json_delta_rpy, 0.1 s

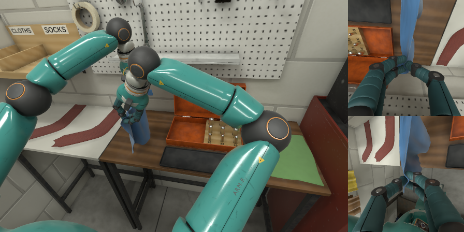R 464 -26 255, 22 48 -85, 1 -87 -49, 0, tips 0 -6 147, 12 5 148, -12 4 147. L 621 -28 258, 21 -4 -98, 5 100 -3, 0, tips 0 6 143, 12 -6 145, -12 -6 145. Base. Camera 45 -280 596, 78 18 -61, 17 -98 -7

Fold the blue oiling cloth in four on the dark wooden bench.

{}
